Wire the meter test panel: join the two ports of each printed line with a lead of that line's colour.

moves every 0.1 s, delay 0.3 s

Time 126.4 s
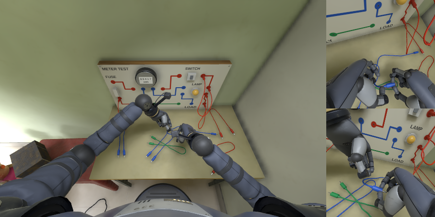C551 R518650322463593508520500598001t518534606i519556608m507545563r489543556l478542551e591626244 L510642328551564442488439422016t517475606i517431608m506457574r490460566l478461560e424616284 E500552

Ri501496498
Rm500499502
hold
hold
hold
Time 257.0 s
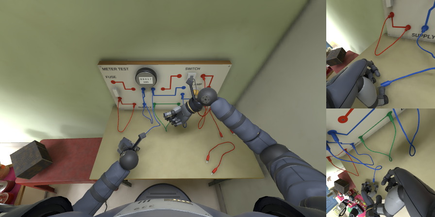C551 R500621331408526472516593533017t517524607i517569607m507543575r490540566l478540559e597607283 L457668317522593531583500444016t517475606i517431608m506457575r490460566l479461560e417629224 E500552

R500499497
R500500499
hold
hold
L500504500500501501500t501496500i500504500
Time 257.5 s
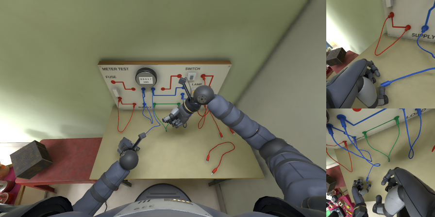C551 R499621325418540460520587546017t517524607i517569607m507543575r490540566l478540559e596604287 L457668317522593531583500444016t517475606i517431608m506457575r490460566l479461560e417629224 E500552

L500508500t501495500i500505500
L500513500500502500500i500505500
L500516499i500505500
L500513500500502500500i501505500
L500509500t500499500i501505500
Lt500497500i501505500
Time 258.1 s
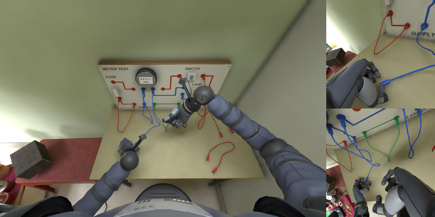C551 R499621325418540460520587546017t517524607i517569607m507543575r490540566l478540559e596604287 L457671317521593531582500442010t518471606i517435608m506457575r490460566l479461560e417629224 E500552

Lt500496500i501505500
L500501500i500505500
Lt500499500i499500500
Lt500498499i500502498m500500499l500500499
Lt500495498i501505497m500500497r500500497l500500497
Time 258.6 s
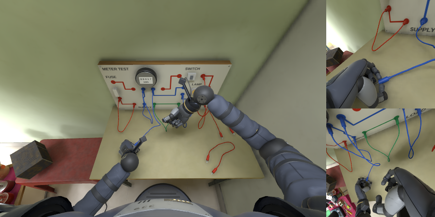C551 R499621325418540460520587546017t517524607i517569607m507543575r490540566l478540559e596605287 L457675317522593530581500441003t518468606i519442608m506457575r490460566l479461560e417629224 E500552

Lt500493497i501507496
L500501500t500494497m500500497r500500497
L500500500t500493497i501508497m500500497r500500497l501499498
L500499500m500500497l501499498
L500494500t500495498i501507497m500500497r500500497l501499498
